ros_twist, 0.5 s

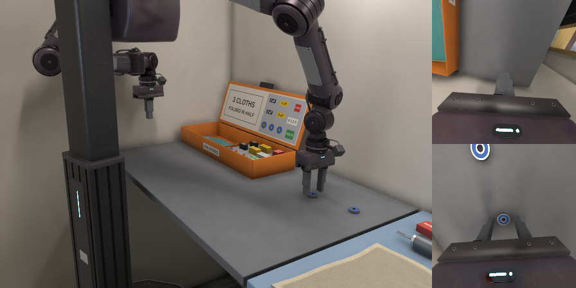R 336 -465 825, 0 0 -100, -97 26 0, 46. L 255 221 952, 0 0 -100, -100 9 0, 0. Base. Camera -625 -993 1278, 69 67 -29, 70 -72 1

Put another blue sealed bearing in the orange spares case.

right_twist: {linear: {x: 0.000, y: 0.001, z: -0.018}, angular: {x: 0.00, y: 0.00, z: 0.00}}
right_gripper: {position: 0.046}
left_twist: {linear: {x: 0.000, y: 0.000, z: 0.000}, angular: {x: 0.00, y: 0.00, z: 0.00}}
left_gripper: {position: 0.003}
cmd_vel: {linear: {x: 0.000, y: 0.000}, angular: {z: 0.000}}
